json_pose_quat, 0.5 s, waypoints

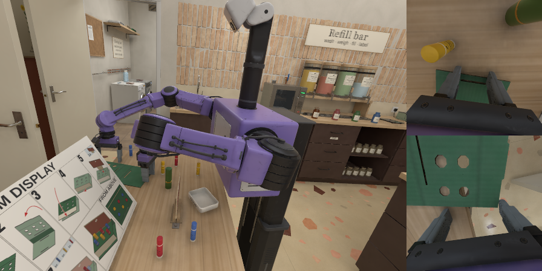R 604 -322 12, 0 5 -100, 99 -12 -1, 94. L 393 -163 15, -3 1 -100, 32 95 0, 52. Base. Camera 308 599 512, -18 -92 -36, -98 16 9
{"right": {"position": [0.604, -0.322, 0.012], "rotation": [0.019, -0.748, -0.663, -0.016], "gripper": 0.094}, "left": {"position": [0.393, -0.163, 0.015], "rotation": [0.014, -0.160, -0.987, -0.002], "gripper": 0.052}, "base": [0.000, 0.000, 0.000]}

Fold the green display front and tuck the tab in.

{"right": {"position": [0.597, -0.318, 0.035], "rotation": [0.163, -0.755, -0.605, -0.193]}, "left": {"position": [0.394, -0.162, 0.003], "rotation": [0.019, -0.160, -0.987, -0.002], "gripper": 0.049}, "base": [0.000, 0.000, -0.001]}
